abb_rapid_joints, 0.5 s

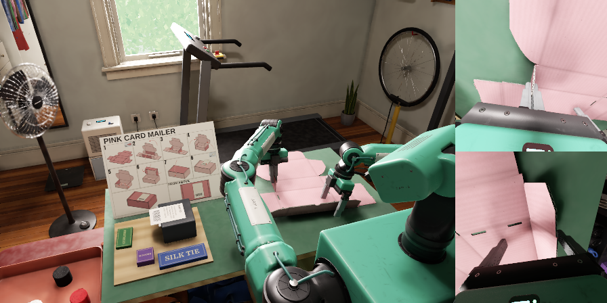R joints 86 47 -90 112 -82 76 -19, 518 -149 24, -8 28 -96, -98 13 13, 107. L joints 91 -1 -96 41 105 -101 35, 698 0 42, -30 3 -95, -13 -99 1, 2. Torso joints 577. Base. Camera -248 456 844, 81 -23 -54, -28 -96 -2
T_ROB_R: MoveAbsJ [86.2,47.4,-90.3,111.6,-81.9,75.6,-18.7], vmax, fine, tool0;
T_ROB_R: g_MoveTo 106.9;
T_ROB_L: MoveAbsJ [90.8,-0.6,-95.6,41.2,105.2,-101.1,34.6], vmax, fine, tool0;
T_ROB_L: g_MoveTo 2.1;
Set_torso [577.1];
Set_base [0.0,0.0,0.0];

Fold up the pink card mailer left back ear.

T_ROB_R: MoveAbsJ [85.2,46.9,-90.9,110.0,-80.3,75.9,-19.9], vmax, fine, tool0;
T_ROB_R: g_MoveTo 108.2;
T_ROB_L: MoveAbsJ [94.9,13.0,-96.7,74.1,96.2,-85.3,52.9], vmax, fine, tool0;
T_ROB_L: g_MoveTo 0.4;
Set_torso [576.1];
Set_base [-0.1,-0.1,0.0];
